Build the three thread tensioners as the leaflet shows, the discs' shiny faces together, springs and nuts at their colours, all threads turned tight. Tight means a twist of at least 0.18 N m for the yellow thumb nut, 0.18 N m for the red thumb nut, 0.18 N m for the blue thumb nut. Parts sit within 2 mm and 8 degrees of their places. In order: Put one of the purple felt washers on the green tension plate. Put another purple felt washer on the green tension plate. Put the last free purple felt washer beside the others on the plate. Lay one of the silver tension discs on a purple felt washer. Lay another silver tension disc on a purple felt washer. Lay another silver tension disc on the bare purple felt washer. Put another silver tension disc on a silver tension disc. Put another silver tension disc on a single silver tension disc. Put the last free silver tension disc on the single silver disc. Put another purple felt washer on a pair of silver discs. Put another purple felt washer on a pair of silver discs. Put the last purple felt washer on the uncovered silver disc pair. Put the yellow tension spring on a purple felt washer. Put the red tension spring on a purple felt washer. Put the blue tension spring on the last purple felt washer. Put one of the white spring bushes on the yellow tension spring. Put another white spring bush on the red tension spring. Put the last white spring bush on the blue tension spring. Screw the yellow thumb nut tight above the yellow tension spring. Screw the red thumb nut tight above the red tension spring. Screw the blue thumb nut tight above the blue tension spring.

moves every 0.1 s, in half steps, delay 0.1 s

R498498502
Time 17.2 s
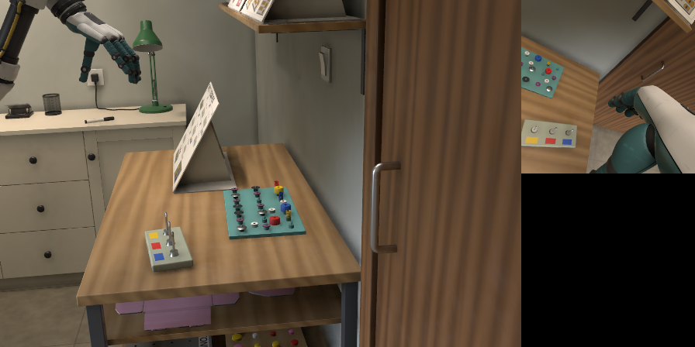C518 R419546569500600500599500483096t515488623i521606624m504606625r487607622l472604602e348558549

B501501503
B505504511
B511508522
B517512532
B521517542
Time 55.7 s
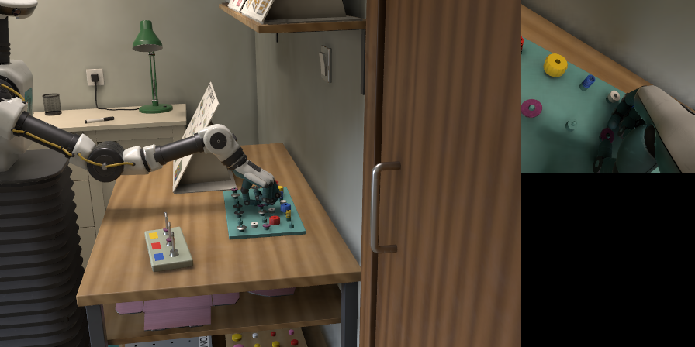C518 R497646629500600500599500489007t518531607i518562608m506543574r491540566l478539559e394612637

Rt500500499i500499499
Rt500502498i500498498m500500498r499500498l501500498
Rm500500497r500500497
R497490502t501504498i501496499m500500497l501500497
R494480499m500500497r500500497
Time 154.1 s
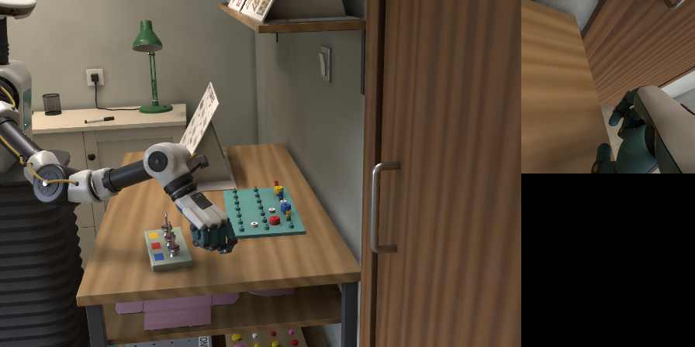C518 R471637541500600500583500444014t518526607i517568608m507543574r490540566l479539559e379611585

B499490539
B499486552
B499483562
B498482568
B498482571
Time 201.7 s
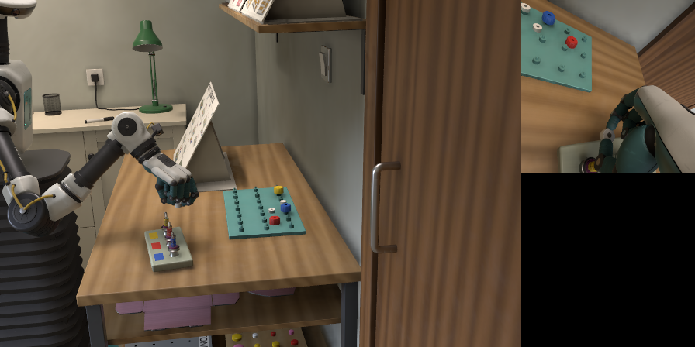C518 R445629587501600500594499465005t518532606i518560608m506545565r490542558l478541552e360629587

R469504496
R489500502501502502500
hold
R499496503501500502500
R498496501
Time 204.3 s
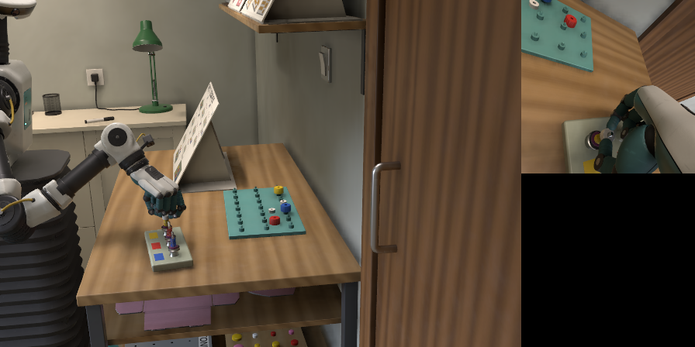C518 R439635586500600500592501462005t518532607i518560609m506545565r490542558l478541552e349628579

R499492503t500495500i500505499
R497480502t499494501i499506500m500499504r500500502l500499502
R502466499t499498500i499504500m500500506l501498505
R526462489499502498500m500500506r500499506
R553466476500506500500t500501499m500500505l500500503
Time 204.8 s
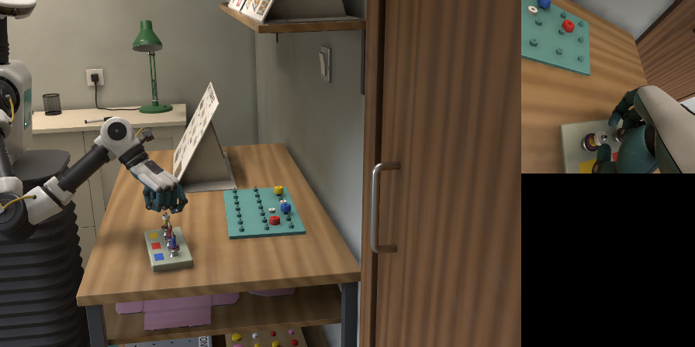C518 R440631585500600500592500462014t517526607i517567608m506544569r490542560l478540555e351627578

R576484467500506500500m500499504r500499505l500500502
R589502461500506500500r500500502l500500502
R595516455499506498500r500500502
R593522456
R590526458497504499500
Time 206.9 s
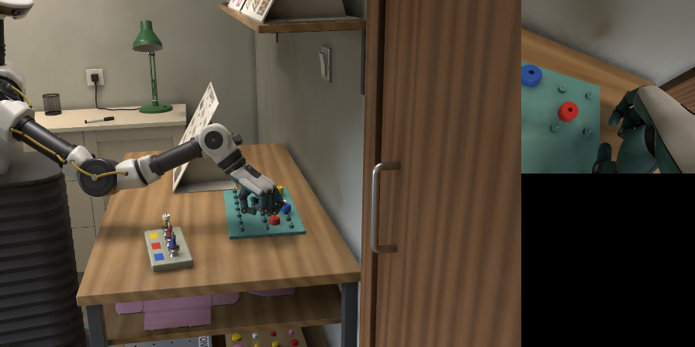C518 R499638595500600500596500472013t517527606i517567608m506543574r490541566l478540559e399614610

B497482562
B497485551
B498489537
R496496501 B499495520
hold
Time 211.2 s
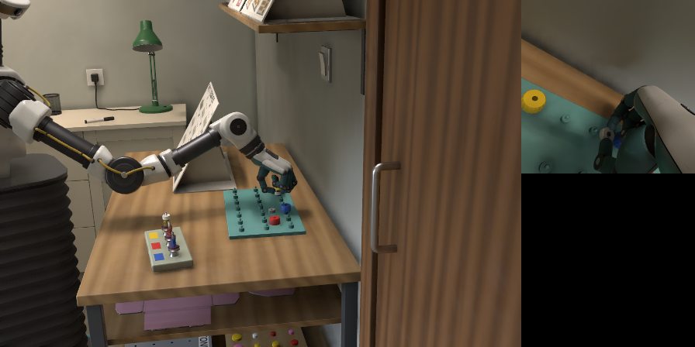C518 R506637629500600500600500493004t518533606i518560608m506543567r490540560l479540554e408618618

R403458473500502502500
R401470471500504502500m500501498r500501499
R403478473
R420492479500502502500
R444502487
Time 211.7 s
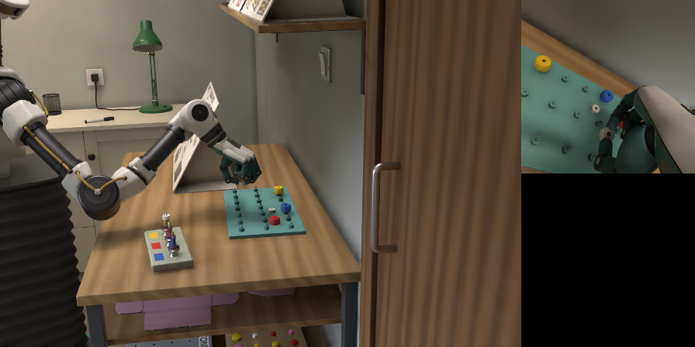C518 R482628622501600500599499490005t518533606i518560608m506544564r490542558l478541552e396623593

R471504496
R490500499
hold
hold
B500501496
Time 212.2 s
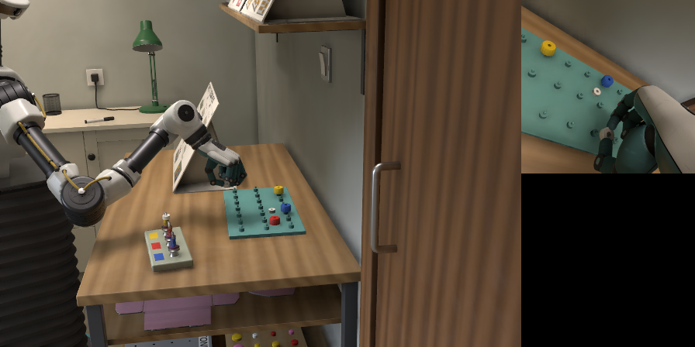C518 R475628620500600500599500489005t518533606i518560608m506544564r490542558l478541552e392620583

B501504485
B503509469
B504513454
B505516442
B507519433
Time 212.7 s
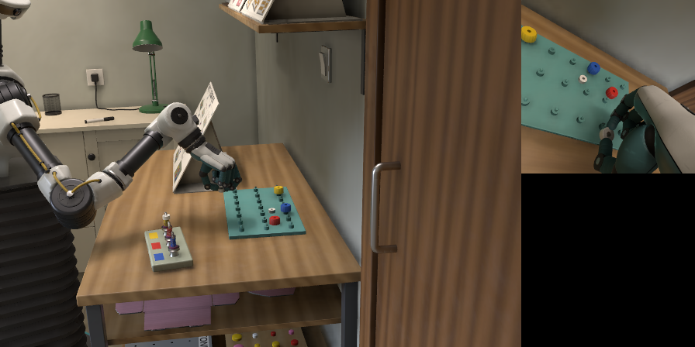C518 R471629610500600500598500481005t518533606i518560608m506544564r490542558l478541552e385620580

B507520429
B507519430
B506518434
B505516443
B504513455
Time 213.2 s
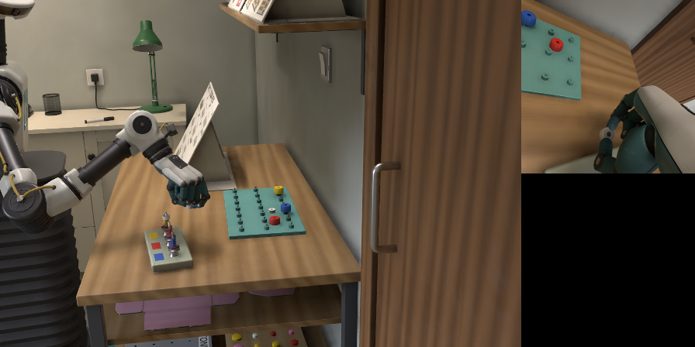C518 R452628581500600500591500458005t518533606i518560608m506544564r490542558l478541552e362620573

B503509470
B501504486
hold
hold
hold
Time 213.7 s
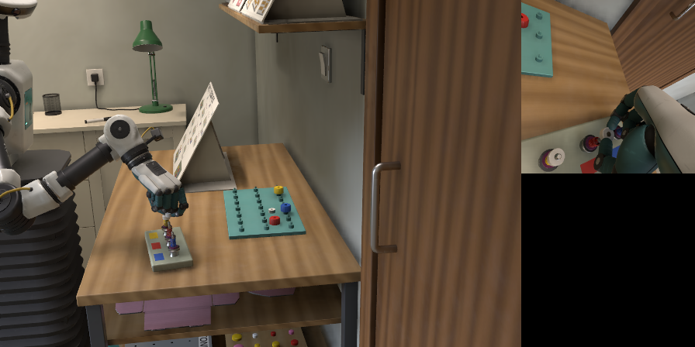C518 R443629572500600500586500449005t518533606i518560608m506544564r490542558l478541552e352620572

hold
R498496504
R497500499
R497504495500502500500
hold
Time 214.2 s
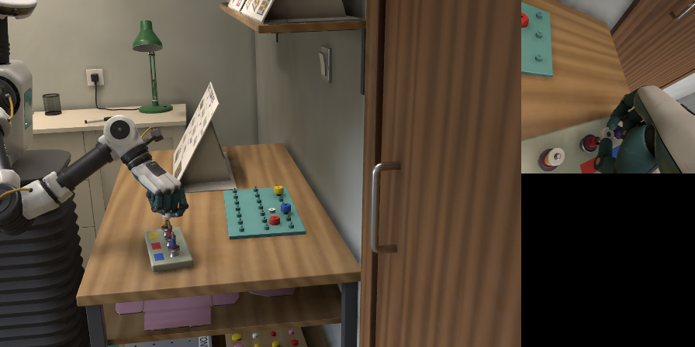C518 R443629572500600500586500449005t518533606i518560608m506544564r490542558l478541552e352620572

R497498499
hold
hold
hold
R497502502
R497506502
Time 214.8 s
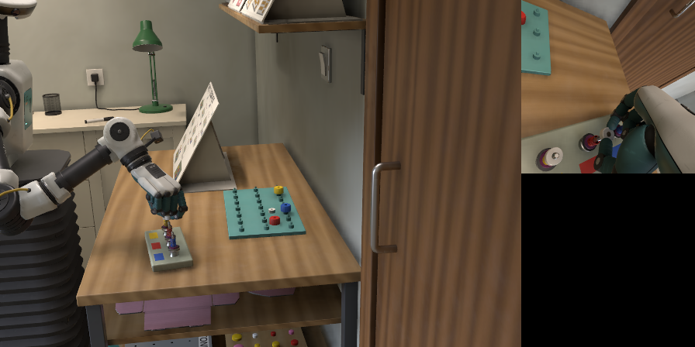C518 R443630571500600500586500448005t518533606i518560608m506544564r490542558l478541552e351619571

R497510502
R498510501
R498506501
hold
hold
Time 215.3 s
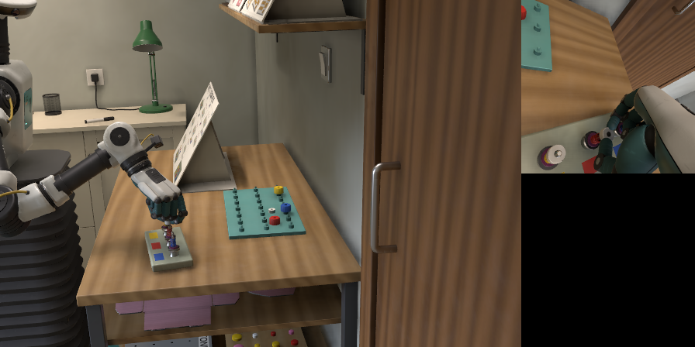C518 R443633571500600500586500448005t518533606i518560608m506544564r490542558l478541552e350620571

hold
R499504503t499501499i501495497
R498510501
R498512501
R498506501
hold
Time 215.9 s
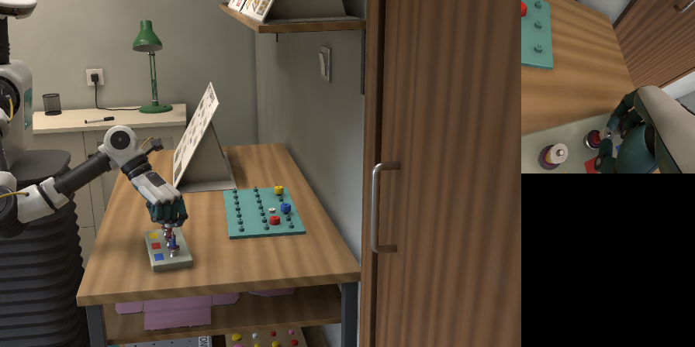C518 R443635571500600500586500448005t518532606i518560608m506544564r490542558l478541552e349621572

hold
hold
Rt500501500i500498499
R497494502t500500501i500499500
Rt500497501i500502500
R498492501t500495500i500504500
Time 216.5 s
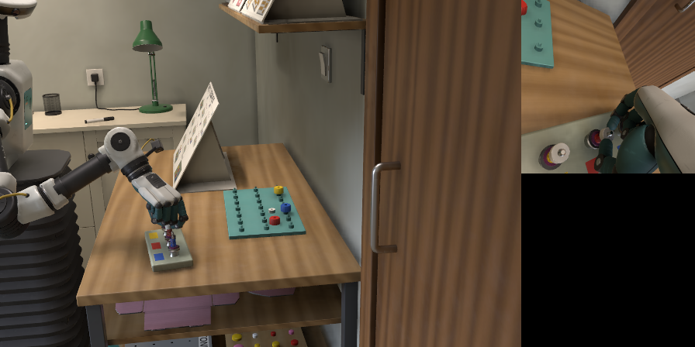C518 R443635571500600500586500448005t518532607i518560608m506544564r490542558l478541552e349621572

R499478503t500495500i500505499
R499464503500502500500t500498499m500500501
R503466501500512500500i499503500m500499505r500499504l501498503
R509474499500522500500m500500506
R515484498500530500500m500500506l501497504
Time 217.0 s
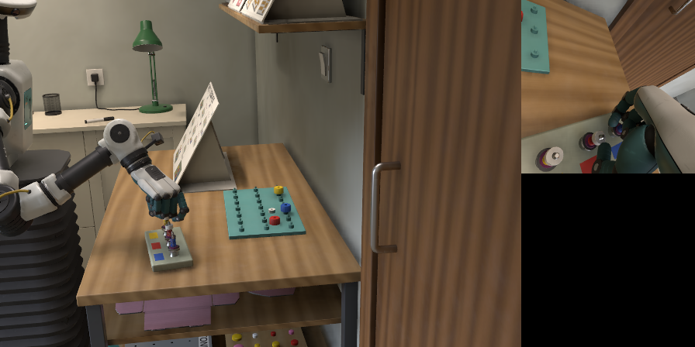C518 R443630570500600500584500445013t518527606i518566607m506544565r490542558l478541552e352621573

R518490495500536500500m500500505r500500502l500498503
R522496493498538501500m500500504r500500502l500500502
R526498493498538501500r500500502l500500502
R529502494498538501500r500500502
R531506492497540499500m500500501r500500502l500500502
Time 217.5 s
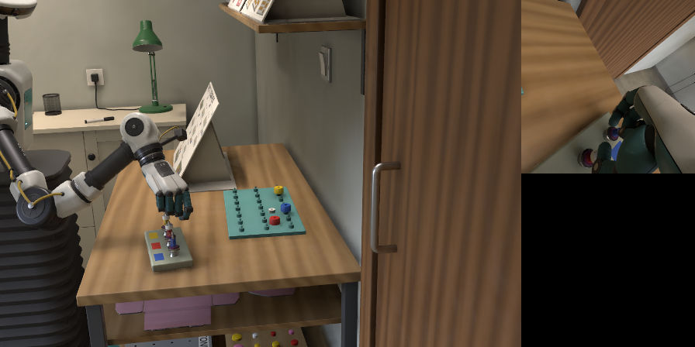C518 R449629569500600501563501422013t518528606i517567608m506544573r490541563l479539557e367626590

R532510491497538499500r500500502
R534510490499538498500
R536512489500538500500
R536512489500538500500
R534514490497538499500
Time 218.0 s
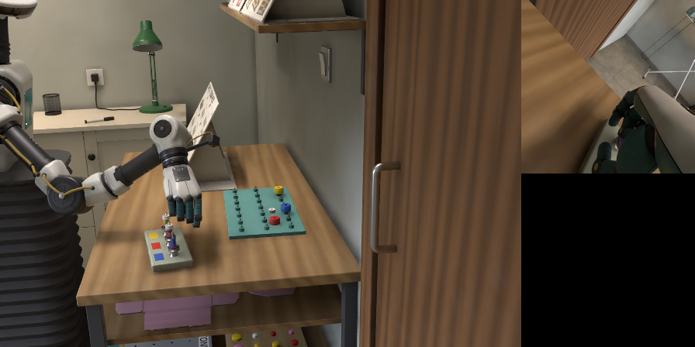C518 R458632566500600501532501405013t518528606i517567608m506544574r490541566l478539559e381622603

R530514491497538499500
R528512492499538498500
R525512494499536498500
R518508495500528500500
R511506498500520500500
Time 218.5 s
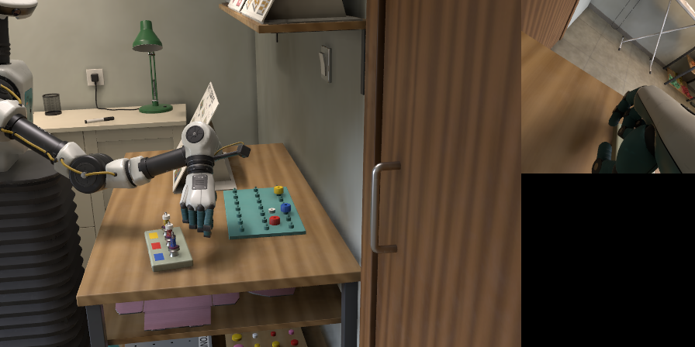C518 R467637563500600500497500400013t518528606i517567608m506544574r490541566l478539559e393610611

R503500498
R498498501499504498500
hold
R497496502500500500500
hold
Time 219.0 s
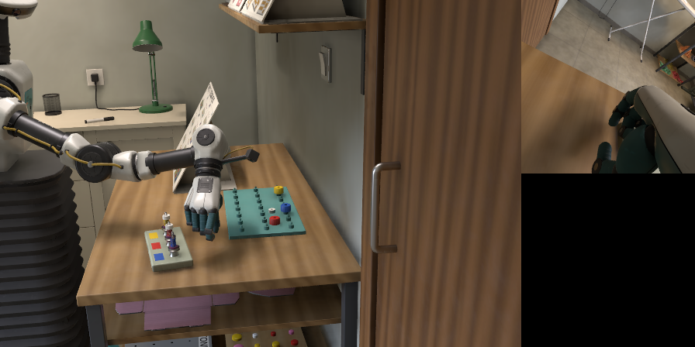C518 R469638563500600500488500401013t518528606i517567608m506544574r490541566l478539559e396605613

hold
B499497508
B499493523
B498488539
B497484552
R498496501 B496480563
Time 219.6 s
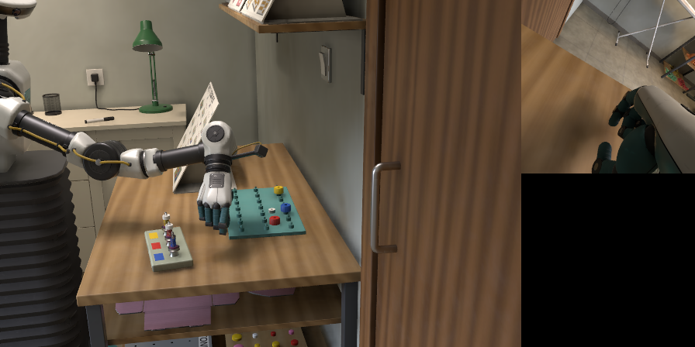C518 R477638572500600500496500400013t518528606i517567608m506544574r490541566l478539559e399605615

B496478570
B496478572
B497479569
B497481563
B497484552
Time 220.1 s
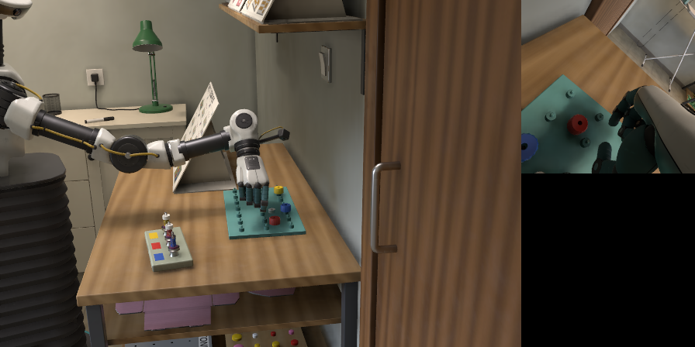C518 R497638607500600500521500402013t518528606i517567608m506544574r490541566l478539559e411604629

B498488539
B499493524
hold
hold
hold
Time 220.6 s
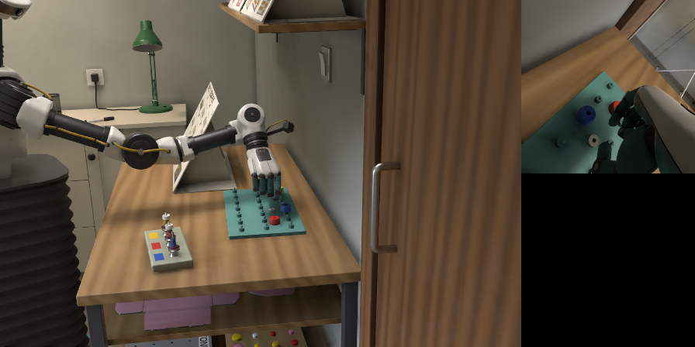C518 R503638622500600500531500405013t518528606i517567608m506544574r490541566l478539559e416605637

hold
hold
hold
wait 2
R496496501
R498500500
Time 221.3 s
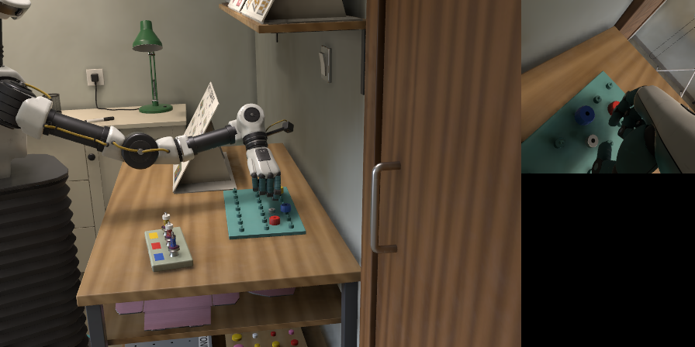C518 R503638622500600500531500405013t518528606i517567608m506544574r490541566l478539559e416605637

R498504502
R498502502
hold
hold
R494512497
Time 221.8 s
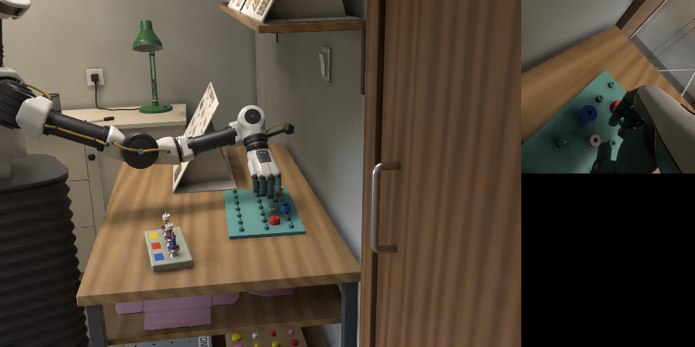C518 R503639622500600500531500405013t518528606i517567608m506544574r490541566l478539559e416604637

R493528493
R493532495
R496526499
R496518501
R496512501
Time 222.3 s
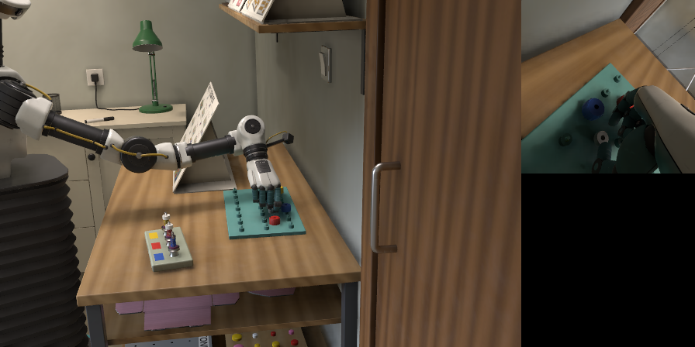C518 R503646621500600500531500405013t518528606i517567608m506544574r490541566l478539559e415607636

R496504501
hold
R496496501
hold
Rt500505500i501495500
hold
Ri501495500
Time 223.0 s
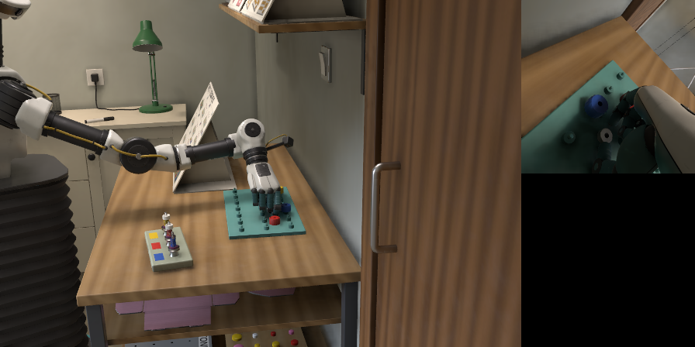C518 R503648621500600500531500405012t518528606i517566608m506544574r490541566l478539559e414608636

Ri501495500
Ri500495500
Rt500497500i500499499
R496494501t500499499i500499498m500500498r500500498l500501499
R496488501i500500499m500500497r500500497l501501498
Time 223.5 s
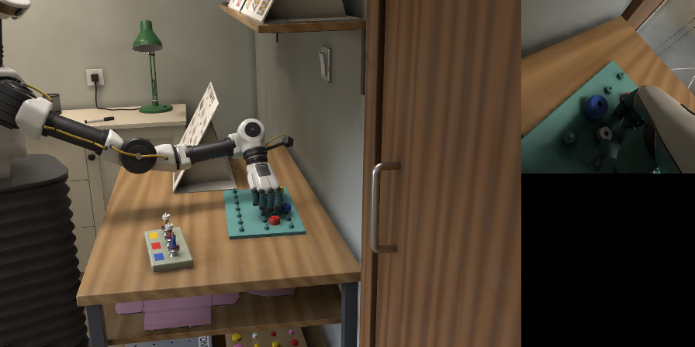C518 R503648621500600500531500405006t518531606i518560608m506544574r490541566l478539559e414608636

R496480501t500503499i500497499l501501497
R498470500i500497500m500500497r500500497
R496466499t500502500m500500497l500501498
R494468499500494500500
R492472497500484500500t500502500i501497499m500500498
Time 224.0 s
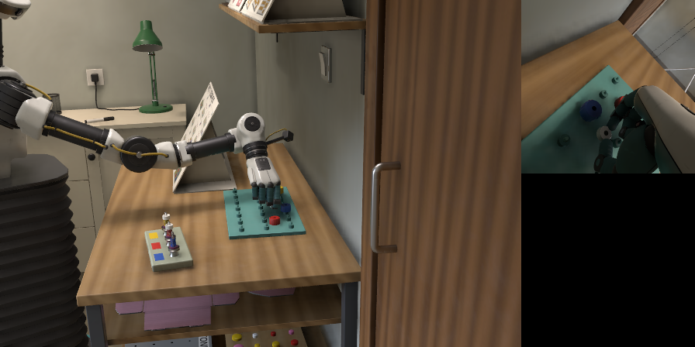C518 R503643621500600500531500405004t518532606i518559608m506544570r490541562l479540556e415607636

R489474493500474500500t500502499r500501499l500500499
R485474490500466500500i501496499
R480472488500464500500t500502499
R478472487500462500500i500496498m500500499
R476472485500462500500t500503499i500498499r499500499
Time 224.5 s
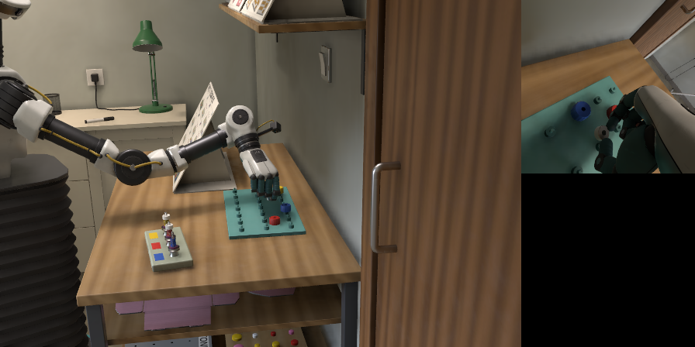C518 R500637619500600500553500415002t518533606i519557607m507544568r490542560l479540555e411615629

R476472483500462500500t500503499i500498499m500500499l500500499
R473474481500464500500t500504501i500497502m500500507r500499506l500499505
R471476482500462500500t500503501
R471478482500462500500t500503501i500497501
R473480481500464500500t500503501
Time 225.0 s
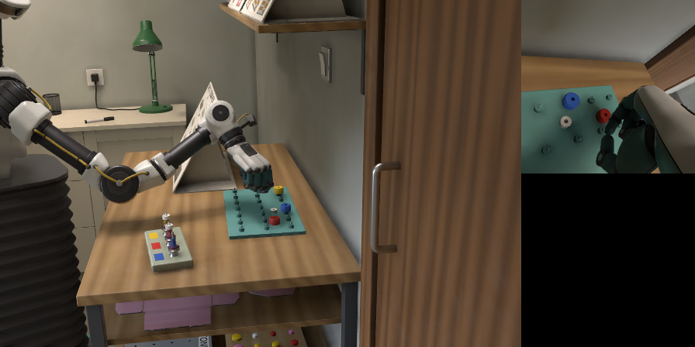C518 R494631614500600500579500438000t518538606i519553608m507543572r490541564l478539558e405622613

R482486488502476500500t500504500
R492492497t500504500
Rt500501498i501497498r500500499
R498496502500500500500t500501498i501496498m500500498r500500498l501500498
Rt500499499i500499499
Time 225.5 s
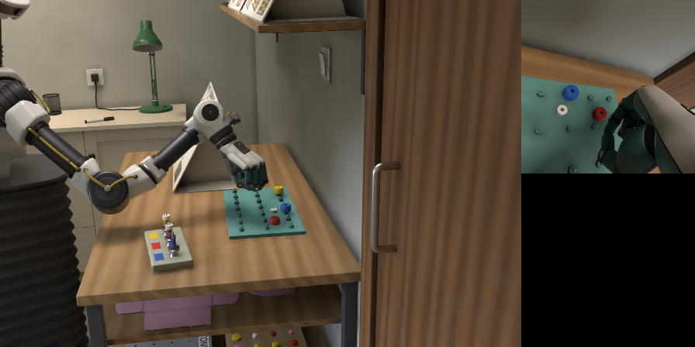C518 R491629612500600500588500453000t518541607i519552608m507544574r490541566l478539559e402622602

R498494498t500494501i499507500m500500499r500499500l500500499
Rt500491499i498514500m500500501l500500501
R496494501t500489501i498514500r500500502l500500502
R496502503t500492501m500500502
R498510502t500495501
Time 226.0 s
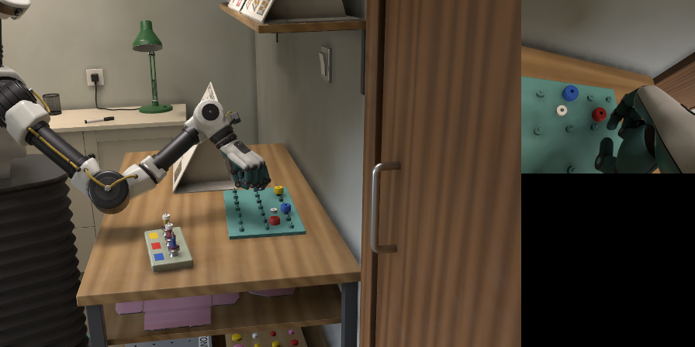C518 R491629612500600500588500453007t517532606i518563608m507544573r490540565l479539559e402622602

R500508502500508500500t500498500
R503496504500518500500
R507492509500528500500
R509496511498534500500
R514504514498536500500
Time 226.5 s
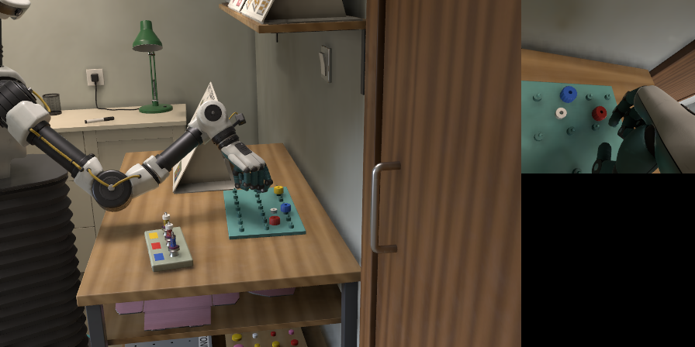C518 R492630612500600501582500443013t518527607i517567608m507544575r490540566l479539560e404622608

R516508516500536500500
R518512518500536500500
R520516517500536498500
R521516519500536498500
R519516520500536500500
